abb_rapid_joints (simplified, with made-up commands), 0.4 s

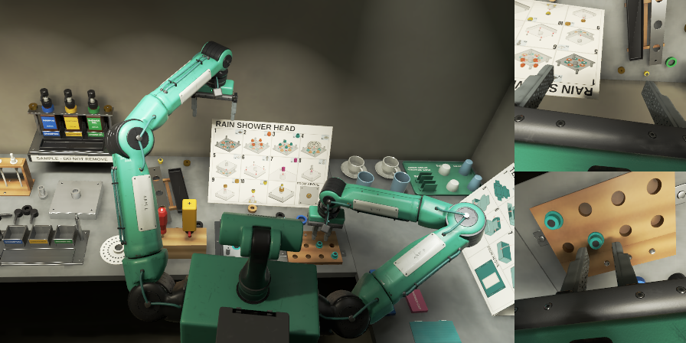R joints 131 52 -121 130 -70 77 -111, 425 -223 64, 0 1 -100, 0 100 1, 29. L joints 140 16 -127 60 139 -101 33, 642 161 352, 0 0 -100, 0 100 0, 110. Torso joints 476. Base. Camera -611 53 1306, 73 -3 -69, 5 -99 9
T_ROB_R: MoveAbsJ [130.6,52.0,-120.9,130.0,-69.7,76.9,-111.1], v10, fine, tool0;
T_ROB_R: g_MoveTo 29.3;
T_ROB_L: MoveAbsJ [140.4,16.2,-126.7,60.2,139.3,-100.7,32.6], v10, fine, tool0;
T_ROB_L: g_MoveTo 110.0;
Set_torso [476.4];
Set_base [0.0,0.0,0.0];

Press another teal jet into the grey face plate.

T_ROB_R: MoveAbsJ [130.0,52.9,-121.7,130.5,-71.3,76.9,-111.3], v30, fine, tool0;
T_ROB_L: MoveAbsJ [140.4,16.2,-126.8,60.3,139.3,-100.6,32.6], v10, fine, tool0;
